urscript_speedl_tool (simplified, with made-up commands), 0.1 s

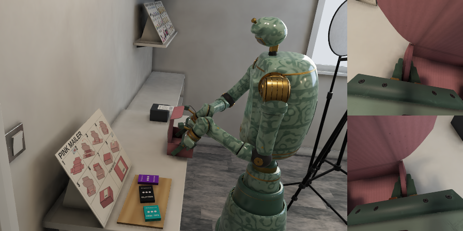R 75 723 1538, -68 72 9, 10 -4 99, 9. L 54 729 1340, -64 77 8, 11 -1 99, 14. Base. Camera 1551, 3 37 93, 100 -7 0

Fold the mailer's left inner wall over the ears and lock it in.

right: speedl(in_tool([0.024, 0.002, 0.023, 0.00, 0.00, 0.00]), a=5)
right: rq_move(244)
left: speedl(in_tool([0.008, 0.001, -0.011, 0.00, 0.00, 0.00]), a=5)
left: rq_move(223)
set_base([0.000, 0.000, 0.00])
